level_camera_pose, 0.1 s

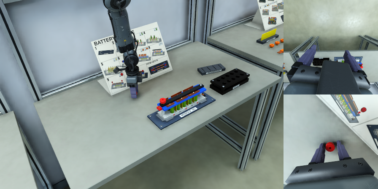R -93 729 1008, 0 100 0, 13 0 99, 40. L 498 418 695, 0 100 0, -94 0 -35, 94. Base. Camera 747, -5 59 80, 100 8 0
R477682502500600500513500599040 L625605424500600500406500465094 B500500500

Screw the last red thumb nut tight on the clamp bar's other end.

R477683502500600500513500599000
